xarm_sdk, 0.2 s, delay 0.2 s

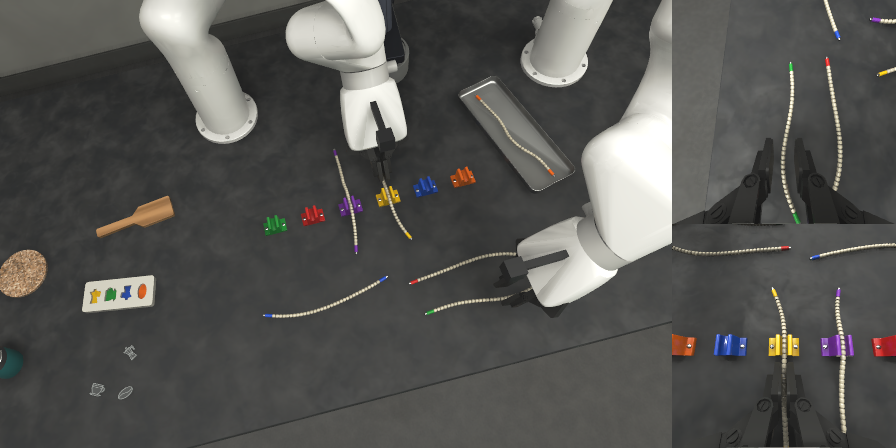R 254 -50 45, 58 6 -81, 10 -100 0, 4. L 511 111 55, 6 -54 -84, -99 -12 1, 22. Camera 695 -126 810, -41 -2 -91, 14 99 -9
right.set_servo_cartesian([254.0, -50.3, 45.0, 179.9, -35.9, 5.7])
right.set_gripper_position(43)
left.set_servo_cartesian([510.7, 111.3, 54.8, 179.6, -32.9, -82.9])
left.set_gripper_position(214)

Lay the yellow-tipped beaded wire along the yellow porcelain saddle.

right.set_servo_cartesian([255.1, -50.7, 41.3, 180.0, -35.9, 5.7])
right.set_gripper_position(0)
left.set_servo_cartesian([510.8, 111.3, 54.8, 179.6, -32.9, -82.9])
